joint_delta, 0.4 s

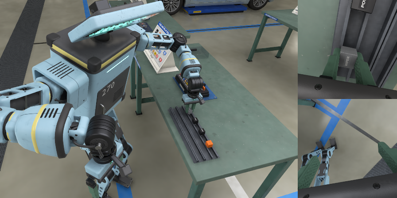R joints -1 114 20 114 112 -84 30, 372 -425 332, 0 0 -100, 0 -100 0, 110. L joints 84 60 -97 105 73 -69 2, 413 330 38, 0 -1 -100, -73 -68 0, 27. Torso joints 491. Base. Camera 633 -694 952, -34 69 -64, 88 47 4

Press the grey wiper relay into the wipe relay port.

R501500500501500500501500 L555533503538539459491473 B500500500
